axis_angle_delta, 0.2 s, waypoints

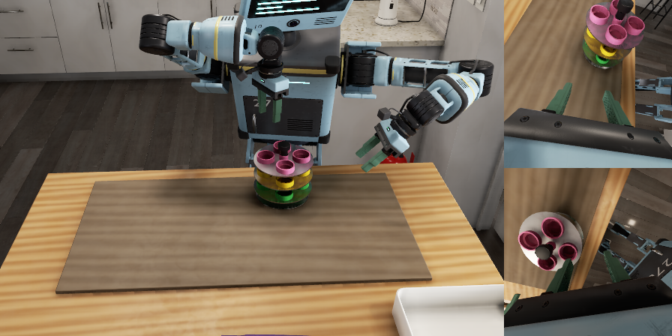R 350 -24 232, 0 -1 -100, -75 -66 1, 58. L 445 246 155, 11 -66 -74, -99 -17 1, 58. Base. Camera 1614 88 920, -82 -10 -57, -12 99 -1

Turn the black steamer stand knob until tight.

right position: -1.6 -1.0 -0.1; rotation: -0.36 0.93 0.07 0.4
left position: 0.0 0.0 0.0
base: 0.0 0.0 0.0
